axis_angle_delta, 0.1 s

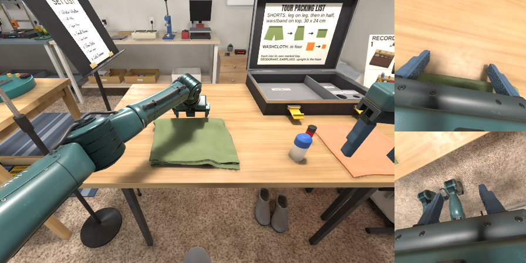R 340 -320 965, 0 1 -100, -18 -98 -1, 68. L 724 23 805, 57 -1 -82, -1 -100 0, 110. Base. Head 0 38. Camera 116 0 1188, 79 0 -62, 0 -100 0

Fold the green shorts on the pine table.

left position: 0.0 0.0 -0.2
head: 0.1 0.0
